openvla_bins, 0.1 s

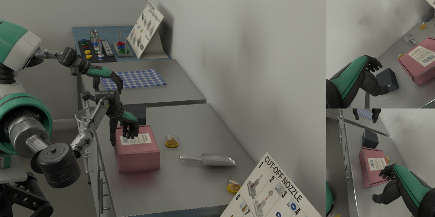R -153 105 1721, -8 91 42, 50 -32 80, 60, tips 14 9 125, 21 85 125, 4 84 125, -13 85 121, -28 87 109. L -213 -61 1952, 27 84 48, -95 31 0, 60, tips 15 -10 124, 21 -84 126, 4 -84 125, -12 -85 122, -27 -87 109. Base. Camera 1851, 4 -90 -43

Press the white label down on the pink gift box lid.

129 128 121 130 129 127 160 128 128 128 128 128 128 128 128 128 128 128 128 128 128 128 128 128 128 128 128 128 158 128 128 128 128 128 128 128 128 128 128 128 128 128 128 128 128 128 128
